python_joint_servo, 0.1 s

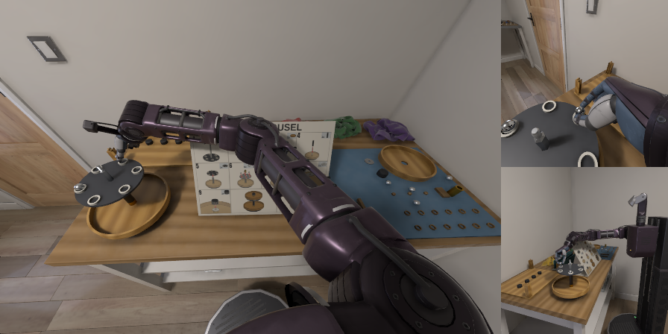R joints 85 8 -79 71 61 -54 77, 620 149 187, -2 56 -83, 100 3 0, 7, tips 12 26 104, 13 53 105, 6 38 53, -9 35 47, -18 35 43. Torso joints 644. Base. Head -26 47. Camera 123 -36 525, 61 -30 -73, -45 -90 0
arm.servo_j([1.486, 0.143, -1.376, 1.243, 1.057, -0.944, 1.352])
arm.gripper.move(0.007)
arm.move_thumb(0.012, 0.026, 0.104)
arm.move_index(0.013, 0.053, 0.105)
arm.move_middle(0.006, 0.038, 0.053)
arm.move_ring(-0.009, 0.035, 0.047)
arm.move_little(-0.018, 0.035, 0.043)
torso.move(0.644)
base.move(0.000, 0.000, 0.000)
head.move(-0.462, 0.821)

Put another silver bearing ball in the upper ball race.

arm.servo_j([1.468, 0.136, -1.384, 1.234, 1.035, -0.933, 1.361])
arm.move_thumb(0.012, 0.024, 0.104)
arm.move_ring(-0.008, 0.035, 0.048)
